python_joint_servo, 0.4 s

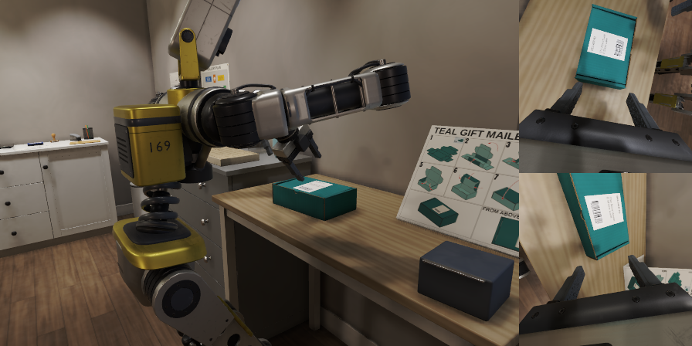R joints 101 25 -98 139 -122 93 20, 360 -49 173, 62 6 -78, 78 8 62, 79. L joints 107 63 -108 103 -58 65 -53, 443 207 176, 5 -53 -85, -100 -9 0, 80. Torso joints 360. Base. Camera -278 -805 386, 52 83 -23, 84 -54 -4
right.servo_j([1.766, 0.442, -1.717, 2.427, -2.138, 1.615, 0.341])
right.gripper.move(0.079)
left.servo_j([1.866, 1.104, -1.880, 1.801, -1.017, 1.133, -0.919])
left.gripper.move(0.080)
torso.move(0.360)
base.move(0.000, 0.000, 0.000)

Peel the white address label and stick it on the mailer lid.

finish()
